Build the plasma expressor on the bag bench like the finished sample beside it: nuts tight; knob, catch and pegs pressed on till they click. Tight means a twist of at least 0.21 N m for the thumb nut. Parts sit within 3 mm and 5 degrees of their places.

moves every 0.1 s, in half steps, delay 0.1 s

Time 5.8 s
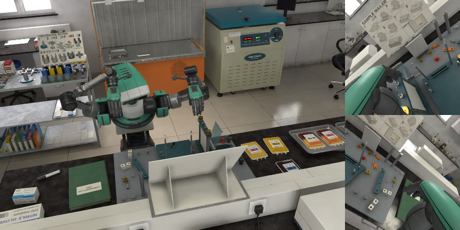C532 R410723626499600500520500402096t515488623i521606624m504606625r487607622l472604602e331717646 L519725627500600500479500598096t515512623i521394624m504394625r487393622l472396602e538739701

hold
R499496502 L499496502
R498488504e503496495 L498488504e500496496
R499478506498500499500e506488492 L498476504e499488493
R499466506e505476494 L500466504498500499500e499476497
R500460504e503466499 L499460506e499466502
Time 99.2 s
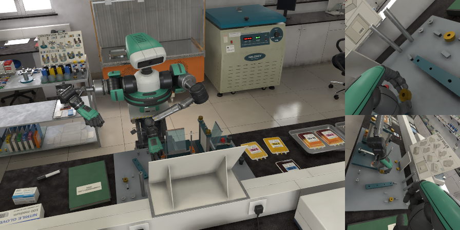C532 R387721578501600500595499470016t517525606i517569608m506543574r490540566l478539560e327703651 L463781583509600502478501598021t516472624i524436625m506437625r490460560l479460554e529703633

L507386565500508500500t500489498i499505499l500499498e536436530
L528386564501510498500e555438542
L554390557503510499500t500489497r499499499e575446559
L574400548503510499500l500499499e590458574
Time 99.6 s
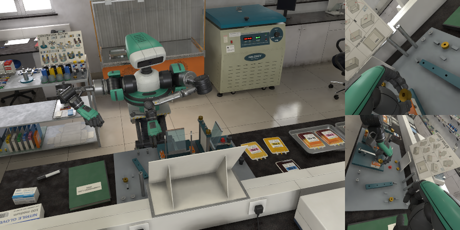C532 R387721578501600500595499470016t517525606i517569608m506543574r490540566l478539560e327702651 L464759594510600500483501599021t516472624i524436625m506437625r491459557l479459552e536691638

L598424537502510501500e599484587
L613442530500512500500r500498499e606500605
L625470529500512500500e605520618
L631488530501510498500e598538628
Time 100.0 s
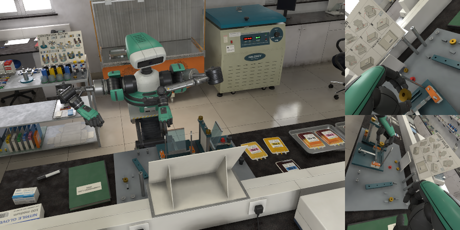C532 R387721578501600500595499470016t517525606i517569608m506543574r490540566l478539560e327703651 L481743603509600500491501600020t516472624i524436625m506437625r490458556l478458551e555686655

L629502529503510499500e580546632
L621516527503510499500
L598538524500508500500
L574562523500506500500
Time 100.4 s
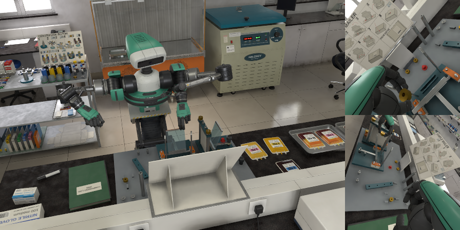C532 R387721578501600500595499470016t517525606i517569608m506543574r490540566l478539560e327703651 L506743609509600500498500600020t516472624i524436625m506437625r490457556l478458551e572695681

L542588515501506498500
L521600504
L505594498500502500500
L499578497500502500500
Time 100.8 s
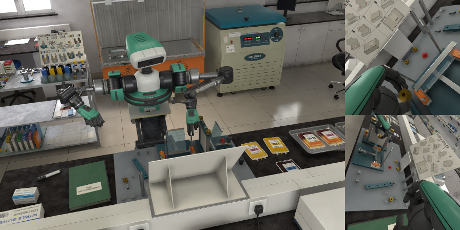C532 R387721578501600500595499469016t517525606i517569608m506543574r490540566l478539560e327703651 L516759611509600500502500600020t516472624i524436625m506437625r490457556l478458551e576705693

L498556499
L497540501
L500520500
L500508500
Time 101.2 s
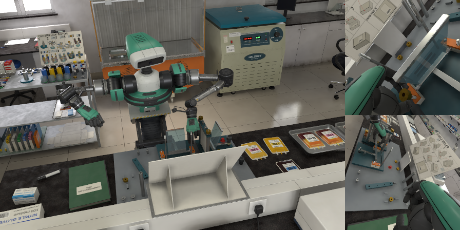C532 R387721578501600500595499470016t517525606i517569608m506543574r490540566l478539560e327703651 L516771611509600500503499600020t516472624i524436625m506436625r490457556l478458551e576708691

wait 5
L500498500
hold
hold
L502502501497500505500
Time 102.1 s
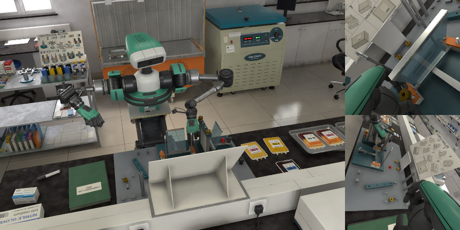C532 R387721578501600500595499470016t517525606i517569608m506543574r490540566l478539560e327703651 L516772611509600500503500600020t516472624i524436625m506437625r490457556l478458551e576708691

L502504501498500508500
L501508503498500508500
L500508500
L500510500
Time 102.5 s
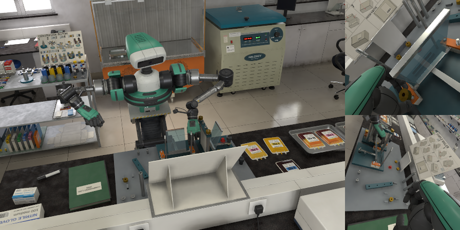C532 R387721578501600500595499470016t517525606i517569608m506543574r490540566l478539560e327703651 L516773611504600499503501600020t516472624i524436625m506437625r490457556l478458551e576709693

L500508500
hold
hold
hold
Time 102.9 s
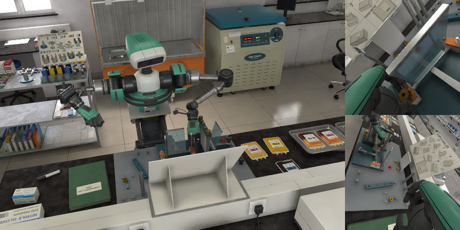C532 R387721578501600500595499470016t517525606i517569608m506543574r490540566l478539560e327703651 L516775611504600499503501600020t516472624i524436625m506437625r490457556l478458551e576709693

L500506500e498496495
L500514500t501492498i499504499m500505498e497496492
Lt500497500i500501500m500502500
Lt500501500i500499500m500499500
Lt500501500i500499500
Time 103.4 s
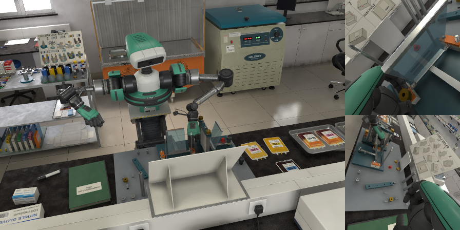C532 R387721578501600500595499470016t517525606i517569608m506543574r490540566l478539560e327702651 L516777611504600499503501600021t516472624i524435625m507436625r490457556l478458551e576709692

Lt500501500i500498500m500498500
Lt500502500i500497500m500497500
Lt500505500i500495500m500494500r500501501l500501501
Lt500504500r500501502
